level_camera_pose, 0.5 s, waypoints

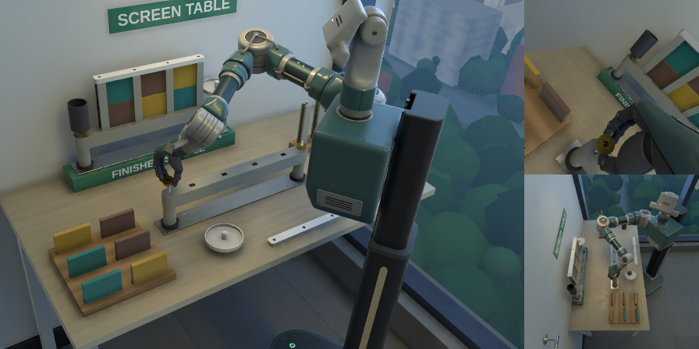R -178 912 1227, -1 100 -2, -79 0 61, 21, tips 15 26 124, 23 64 125, 7 61 125, -10 43 56, -22 42 51. Base. Camera 1073, 4 58 81, 100 -7 0
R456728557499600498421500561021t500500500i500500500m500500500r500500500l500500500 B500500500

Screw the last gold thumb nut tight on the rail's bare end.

R456727557499600499421500561006t501513497i499491498m499497498l501500500
